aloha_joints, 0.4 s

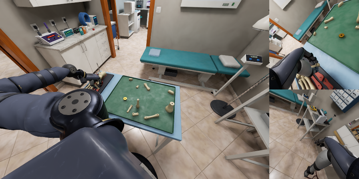R joints 40 124 -42 121 100 -45 23, 384 -492 284, 0 0 -100, 99 -17 0, 96, tips 15 -12 123, 21 106 124, 4 106 125, -13 107 122, -28 104 102. L joints 88 140 -106 111 103 -40 -29, 185 610 100, -2 0 -100, -99 -15 2, 9, tips 15 -33 125, 24 -57 126, 6 -58 125, -10 -40 60, -20 -39 56. Torso joints 723. Base. Head 51 48. Camera 100 61 594, 43 52 -74, 77 -63 0
[1.531, 2.440, -1.847, 1.944, 1.792, -0.698, -0.513, 0.09, 0.015, -0.033, 0.125, 0.024, -0.057, 0.126, 0.006, -0.058, 0.125, -0.010, -0.040, 0.060, -0.020, -0.039, 0.056, 0.702, 2.157, -0.730, 2.114, 1.739, -0.787, 0.405, 1.00, 0.015, -0.012, 0.123, 0.021, 0.106, 0.124, 0.004, 0.106, 0.125, -0.013, 0.107, 0.122, -0.028, 0.104, 0.102, 0.723, 0.000, 0.000, 0.000, 0.884, 0.831]

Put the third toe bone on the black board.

[1.686, 2.452, -1.860, 1.708, 2.051, -1.086, -1.222, 0.00, 0.016, -0.041, 0.123, 0.023, -0.053, 0.125, 0.006, -0.055, 0.124, -0.010, -0.040, 0.060, -0.019, -0.039, 0.056, 0.703, 2.158, -0.731, 2.114, 1.739, -0.787, 0.405, 1.00, 0.015, -0.012, 0.123, 0.021, 0.106, 0.124, 0.004, 0.106, 0.125, -0.013, 0.107, 0.122, -0.028, 0.104, 0.102, 0.723, 0.000, 0.000, 0.000, 0.882, 0.831]
